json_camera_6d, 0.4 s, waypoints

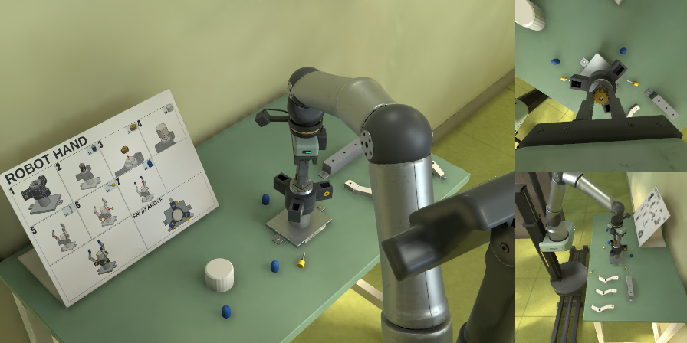R 96 5 1400, 0 76 65, -2 -65 76, 27. Base. Camera 1073, 0 -76 -65
{"arm": {"position": [0.096, 0.005, 1.400], "rotation": [-1.000, 0.013, -0.021, -0.024, -0.655, 0.756], "gripper": 0.027}, "base": [0.000, 0.000, 0.000]}

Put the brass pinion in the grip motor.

{"arm": {"position": [0.096, 0.010, 1.404], "rotation": [-1.000, 0.013, -0.021, -0.024, -0.655, 0.755], "gripper": 0.001}, "base": [0.000, 0.000, 0.000]}
